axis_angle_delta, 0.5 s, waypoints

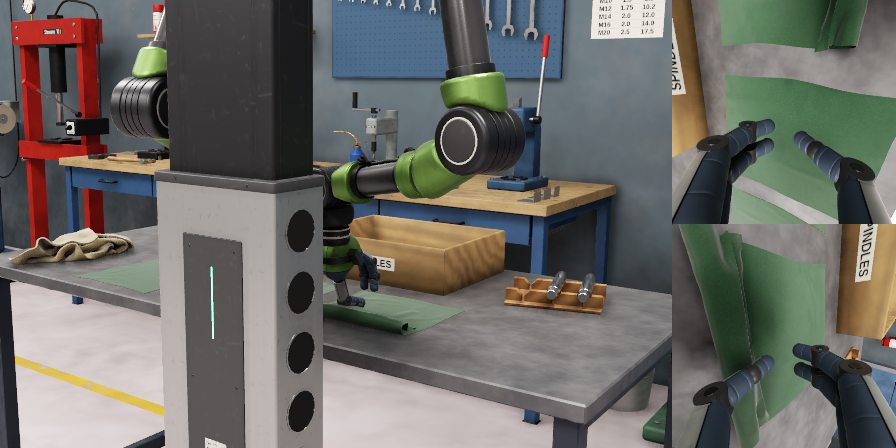R 226 4 53, 67 -1 -74, 74 0 67, 20, tips 0 -19 146, 12 18 146, -12 18 146. L 235 233 87, 34 0 -94, -94 0 -34, 20, tips 0 19 146, 12 -19 147, -12 -18 146. Base. Camera -1058 -889 458, 79 59 -17, 60 -80 0

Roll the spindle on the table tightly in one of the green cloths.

right position: -2.6 0.1 0.3; rotation: 0.02 -1.00 0.00 11.5; gripper: 2.0; thumb: 0.0 0.0 0.0; index: 0.0 0.0 0.0; middle: 0.0 0.0 0.0
left gripper: 2.0; thumb: 0.0 0.1 0.0; index: 0.0 0.0 -0.1; middle: 0.0 0.0 0.0
base: 0.0 0.0 0.0
